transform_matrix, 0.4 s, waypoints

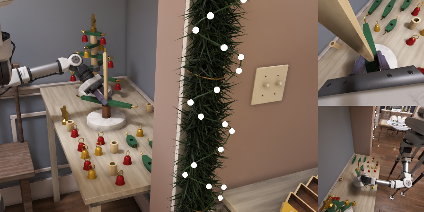R 774 69 113, 25 -67 -69, -94 -35 0, 35. Base. Camera -274 -1118 800, 70 59 -41, 66 -75 4
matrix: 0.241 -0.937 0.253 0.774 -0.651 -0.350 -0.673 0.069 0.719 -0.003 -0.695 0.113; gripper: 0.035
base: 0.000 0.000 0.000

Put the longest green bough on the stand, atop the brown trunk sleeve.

matrix: 0.243 -0.935 0.258 0.775 -0.651 -0.355 -0.671 0.070 0.719 -0.005 -0.695 0.104; gripper: 0.052
